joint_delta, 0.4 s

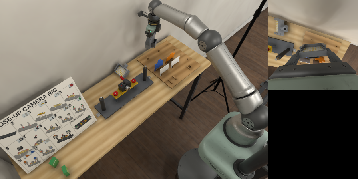R joints 6 56 1 44 -2 75 -27, 752 -77 202, 8 -4 -100, 38 -92 7, 90. Torso joints 577. Base. Camera 85 679 1060, 42 -39 -82, -67 -74 1

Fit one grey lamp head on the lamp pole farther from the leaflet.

R502464556553457513233489 B500500500
